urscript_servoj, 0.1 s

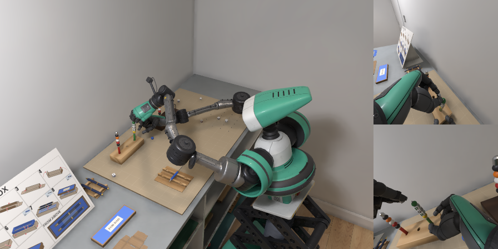R joints 113 6 -97 69 42 -26 137, 701 220 92, 17 91 -38, 98 -19 0, 11, tips 15 29 124, 15 66 126, 6 43 74, -10 40 66, -21 39 60. L joints 138 37 -101 80 63 -97 131, 699 264 192, 58 -6 -81, -10 -99 0, 1, tips 16 -34 124, 17 -56 125, 6 -45 63, -10 -43 56, -22 -42 51. Torso joints 122. Base. Camera -311 1120 1092, 51 -63 -58, -78 -63 1
servoj([1.9776, 0.0968, -1.6973, 1.1970, 0.7291, -0.4479, 2.3866]) # right
rq_move(226) # right
set_thumb([0.015, 0.029, 0.124]) # right
set_index([0.015, 0.066, 0.126]) # right
set_middle([0.006, 0.043, 0.074]) # right
set_ring([-0.010, 0.040, 0.066]) # right
set_little([-0.021, 0.039, 0.060]) # right
servoj([2.4036, 0.6449, -1.7653, 1.4049, 1.0948, -1.6954, 2.2889]) # left
rq_move(252) # left
set_thumb([0.016, -0.034, 0.124]) # left
set_index([0.017, -0.056, 0.125]) # left
set_middle([0.006, -0.045, 0.063]) # left
set_ring([-0.010, -0.043, 0.056]) # left
set_little([-0.022, -0.042, 0.051]) # left
set_torso([0.122])
set_base([0.000, 0.000, 0.0000])

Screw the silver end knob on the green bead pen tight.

servoj([1.9778, 0.0972, -1.6970, 1.1979, 0.7288, -0.4490, 2.3868]) # right
rq_move(255) # left
set_thumb([0.017, -0.046, 0.121]) # left
set_index([0.018, -0.046, 0.122]) # left
set_middle([0.006, -0.044, 0.064]) # left
set_ring([-0.011, -0.043, 0.056]) # left
set_little([-0.021, -0.041, 0.052]) # left
set_base([0.000, 0.000, -0.0001])
